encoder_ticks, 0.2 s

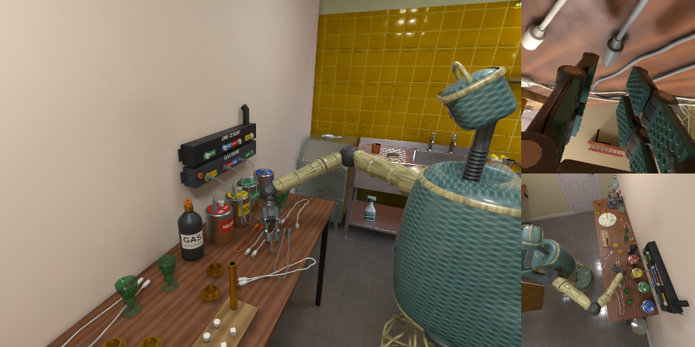R joints 92 45 71 95 -43 -66 -90, 701 -103 61, -37 59 -72, -85 -53 0, 30. Torso joints 682. Base. Camera 257 916 804, 42 -84 -35, -89 -45 1
3095,2559,2858,3127,1556,1302,1022,30,682,0,0,2048

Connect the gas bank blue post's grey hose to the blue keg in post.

3078,2549,2854,3127,1554,1323,1018,30,684,0,0,2048
